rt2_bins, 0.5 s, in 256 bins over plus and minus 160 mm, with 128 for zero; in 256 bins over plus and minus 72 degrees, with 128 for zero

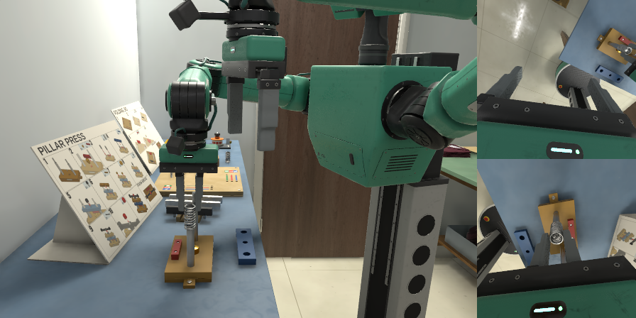R 577 148 163, 0 -2 -100, 96 -27 1, 23. L 538 375 348, 0 0 -100, 0 -100 0, 110. Base. Camera 707 829 431, -31 -92 -24, -95 32 2

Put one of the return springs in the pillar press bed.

0 128 128 87 128 128 128 255 128 128 128 128 128 128 0 128 128 128
